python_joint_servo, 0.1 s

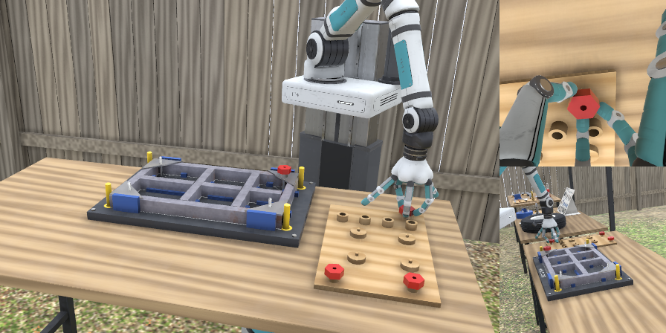R joints -59 43 111 0 25 7, 307 412 17, 0 0 -100, 61 79 0, 36, tips 0 -26 147, 113 -36 129, 16 21 147, -16 21 147, -111 -36 131. Torso joints 796. Base. Camera 1562 786 597, -76 -55 -35, -59 80 2
arm.servo_j([-1.029, 0.759, 1.942, 0.001, 0.443, 0.119])
arm.gripper.move(0.036)
arm.move_thumb(0.000, -0.026, 0.147)
arm.move_index(0.113, -0.036, 0.129)
arm.move_middle(0.016, 0.021, 0.147)
arm.move_ring(-0.016, 0.021, 0.147)
arm.move_little(-0.111, -0.036, 0.131)
torso.move(0.796)
base.move(0.000, 0.000, 0.000)

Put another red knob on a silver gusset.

arm.servo_j([-1.029, 0.760, 1.943, 0.001, 0.441, 0.121])
arm.gripper.move(0.019)
arm.move_thumb(0.000, 0.000, 0.131)
arm.move_index(0.107, -0.034, 0.134)
arm.move_middle(0.002, 0.002, 0.134)
arm.move_ring(-0.001, 0.001, 0.133)
arm.move_little(-0.107, -0.034, 0.135)
